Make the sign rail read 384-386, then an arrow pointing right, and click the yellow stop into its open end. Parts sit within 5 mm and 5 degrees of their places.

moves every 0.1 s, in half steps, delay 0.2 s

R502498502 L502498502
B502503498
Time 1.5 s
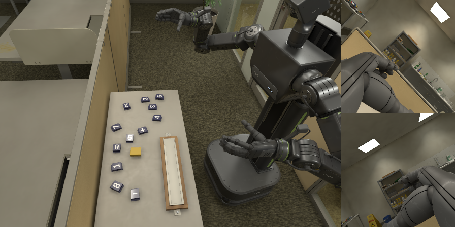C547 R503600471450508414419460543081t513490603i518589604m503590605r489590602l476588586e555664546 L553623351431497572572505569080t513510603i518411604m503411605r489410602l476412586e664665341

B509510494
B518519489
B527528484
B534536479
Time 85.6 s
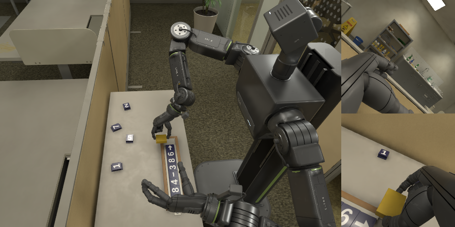C547 R501692397503593463400499491027t513512604i513566605m505537556r491535550l482534545e517621484 L503623315446497584584505555080t513510603i518411604m503411605r489410602l476412586e610666284

hold
hold
hold
R502500502t501506500
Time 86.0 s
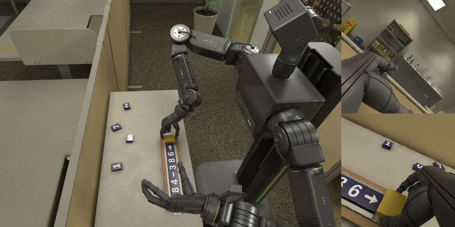C547 R508696399504593464401500490027t513512604i513566605m505537556r491535549l482534545e518624485 L503623315445497584584505555080t513510603i518411604m503411605r489410602l476412586e610665285

hold
R502506502
R502512502
R502518502
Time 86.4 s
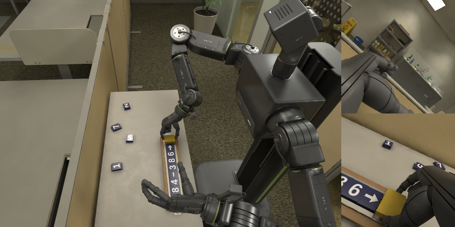C547 R508696399504593464401500490027t513512604i513566605m505537556r491535549l482534545e518624485 L503623315445497584584505555080t513510603i518411604m503411605r489410602l476412586e610665285

R502518502t500505500i500495500
R502514502t500502500i500498500
R502508502t500499500i500501500
R502504502t500499500i500501500
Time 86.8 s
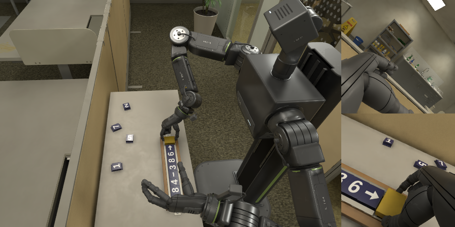C547 R508699399504593464401500490028t513512605i512567606m505537556r491535549l482534545e517627485 L503623315445497584584505555080t513510603i518411604m503411605r489410602l476412586e610665285

Rt500498500i500502500
Rt500497500i500502500
Rt500495500i500505500m500500501r500500501l500500501
Rm500500503r500499502l500499502
Rm500500505r500498503l500499503
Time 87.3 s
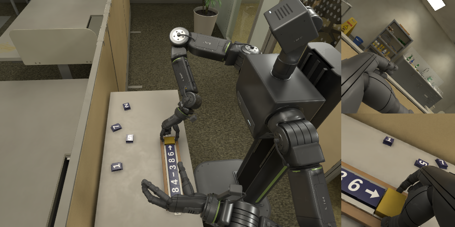C547 R508700399504593464401500490031t513510605i512569606m505537556r491535549l482534545e517628485 L503623315445497584584505555080t513510603i518411604m503411605r489410602l476412586e610665285

R502492502r500498503l500499503
R502482502m500500503l500500502
R500476502m500500502r500500502
R498476500l501500501
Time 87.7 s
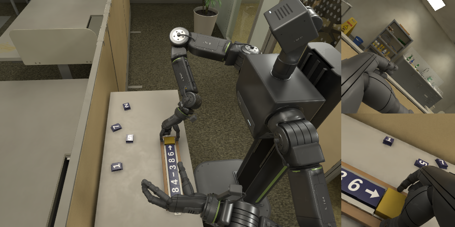C547 R508700399504593464401500490037t513506605i512573606m505537560r491533552l482533548e517627485 L503623315445497584584505555080t513510603i518411604m503411605r489410602l476412586e610665285

R496482500
Rr500501501
hold
Rr500501501
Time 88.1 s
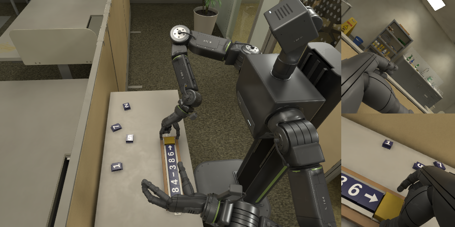C547 R508696399504593464401500490037t513505605i512573606m505537562r491533554l482532549e518625486 L503623315445497584584505555080t513510603i518411604m503411605r489410602l476412586e610665285

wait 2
Rt503502500i500503500m500500501
Rt526516499i502515497m499499513r500499504l500500501
Rt544537489i505533488m498524538r499507529l500500512
Rt543556473i507540480m498568537r495543545l493518534
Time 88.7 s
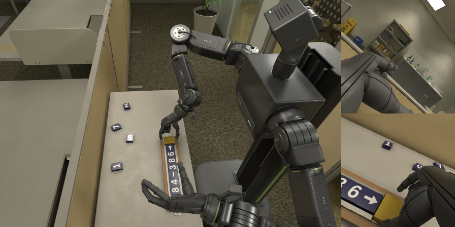C547 R508696399504593464401500490037t513505605i512574606m505537562r492534555l482532550e518625486 L503623315445497584584505555080t513510603i518411604m503411605r489410602l476412586e610665285

Rt516564462i508531480m499586513r494580527l484553532
Rt492551466m500567490r495581499l483568510
Ri503506493m501531484r497551481l489551492
Rt493509493i500499501m500507494l496521489
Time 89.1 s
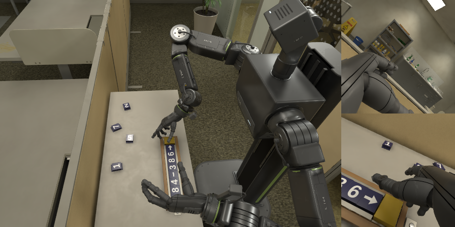C547 R508696399504593464401500490034t564557582i519614589m503594606r488570601l477548583e518625486 L503623315445497584584505555080t513510603i518411604m503411605r489410602l476412586e610665285

Rt497496503i495481516m500483510r500497502l500503497
Rt495483510i492454525m499442512r502459518l502486508
Rt485471511i493432519m501419485r505423502l510450506
Rt475463503i498439507m502434463r506424469l514437482
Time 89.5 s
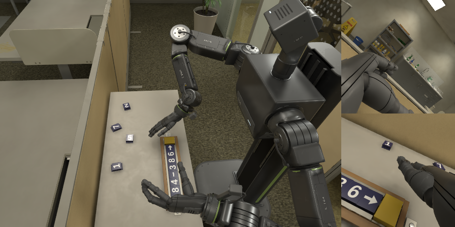C547 R508696399504593464401500490021t550584564i521615587m503620593r485620584l465598576e518625486 L503623315445497584584505555080t513510603i518411604m503411605r489410602l476412586e610665285

Rt476468495i501462498m502468461r505453458l511451469
Rt483480495i501483496m501493480l508481470
Ri500496499m500499493
Rt495496497r500500495l502500495
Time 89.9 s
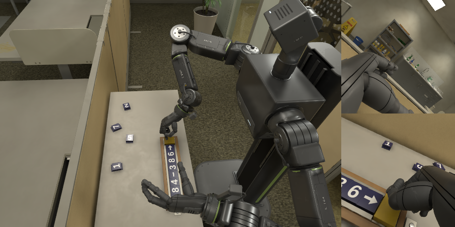C547 R508696399504593464401500490000t528549572i514545606m505538570r491535568l478535566e518625486 L503623315445497584584505555080t513510603i518411604m503411605r489410602l476412586e610665285

R502502502t498499497i500499500r500501496l500500496
R502510502t499499499
R502518502t499499499
R500522500e496512492
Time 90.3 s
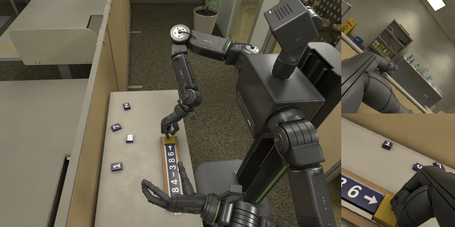C547 R508696399504593464401500490000t519538568i514542605m505537563r492534557l482532552e518625486 L503623315445497584584505555080t513510603i518411604m503411605r489410602l476412586e610665285

R500522500e496510496
R502524502e498516494
R504526500500500500500e496516494
Ri500503501
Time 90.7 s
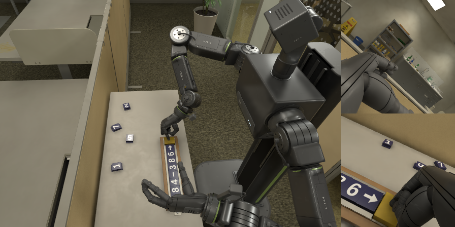C547 R507698399503593463401500490000t518537567i515539604m505537563r492534556l481532550e517626485 L503622316445497584584505555080t513510603i518411604m503411605r489410602l476412586e610665285

Ri499503501
hold
Ri499505502
Ri499506502
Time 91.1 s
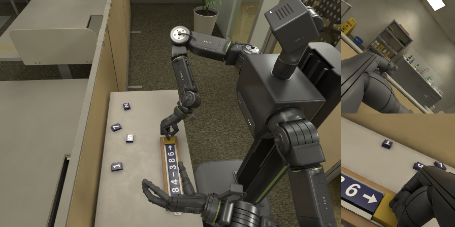C547 R507698399502593463401498490000t518537567i515537603m505537563r492534556l481532550e517626485 L503622316445497584584505555080t513510603i518411604m503411605r489410602l476412586e610665284

R508520502i499505502
R508498502i499507502
R510472500i498508502
R518434493i499506502e504456498
R532400485e504432490
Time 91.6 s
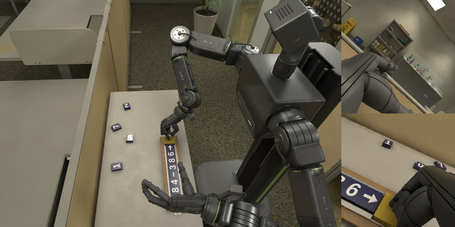C547 R507698399503593463401499490000t518537567i515539604m505537563r492534556l481532550e517626485 L503623315445497584584505555080t513510603i518411604m503411605r489410602l476412586e610665284

R565398470i500501500e497430464
R591410457500500500500i500498499e492424426
R604430449e493408396
R600442449i500498499e506390380
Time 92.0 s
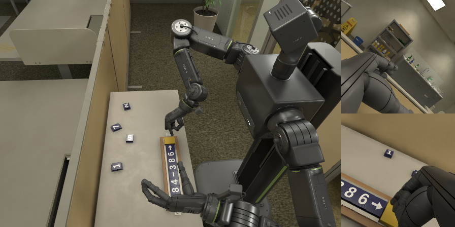C547 R513684396503593463400500490000t518537567i514542605m505537563r492534556l481532550e518618484 L503622316445497584584505555080t513510603i518411604m503411605r489410602l476412586e610665284

R583458460i500498499e519394391
R563470472e525414415
R536482485i500499500e520446449
Re511474476
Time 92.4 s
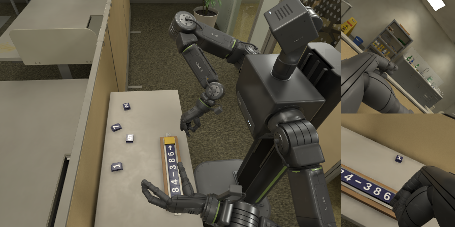C547 R528675387503593463400499490000t518537567i515539604m505537563r492534556l481532550e518602466 L503623315445497584584505555080t513510603i518411604m503411605r489410602l476412586e610665284

hold
Ri500501500
hold
Ri500501500
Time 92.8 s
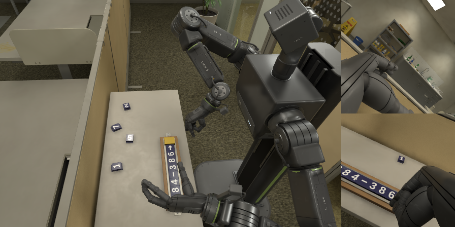C547 R531674386503593463400500490000t518537567i515539604m505537563r492534556l481532550e520596460 L503623316445497584584505555080t513510603i518411604m503411605r489410602l476412586e610665284

Ri500501501
Ri500499500
R502500502t500500507i499506502m500500503
Rt498493525i499522504m499504519r500499511l501499505
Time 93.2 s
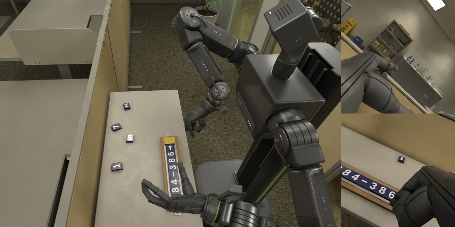C547 R531674386503593463401500490000t518537567i515540605m505537563r492534556l481532550e520596460 L503622315445497584584505555080t513510603i518411604m503411605r489410602l476412586e610665284

Rt496472536i500539503m499524537r499510534l500501522
Rt496457529i501537499m499544537r497534545l498522539
Rt497460513i503529496m500543523r497556534l494547534
Rt499474500m499530507r499547514l495554514
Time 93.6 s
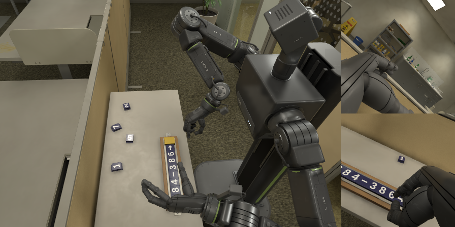C547 R531674386503593463400500490020t515524598i514567608m505546591r491535578l482530564e520596460 L503623315445497584584505555080t513510603i518411604m503411605r489410602l476412586e610665284

Rt499489498i503510498m499517501r500523501l498534498
Rr501509498l500514495
Rm500505500l500506497
hold
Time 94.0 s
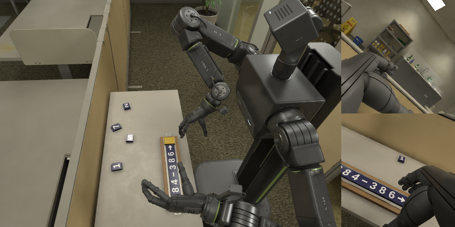C547 R531674386504593463401500490081t513490603i517588605m503587606r489586603l476583588e520596460 L503623315445497584584505555080t513510603i518411604m503411605r489410602l476412586e610665284

hold
hold
hold
hold
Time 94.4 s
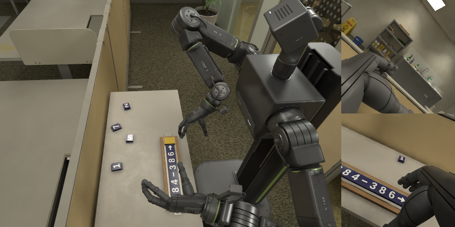C547 R531674386503593463401500490081t512489603i518588605m504590606r490590602l476587586e520596460 L503623315445497584584505555080t513510603i518411604m503411605r489410602l476412586e610665284

hold
hold
hold
hold
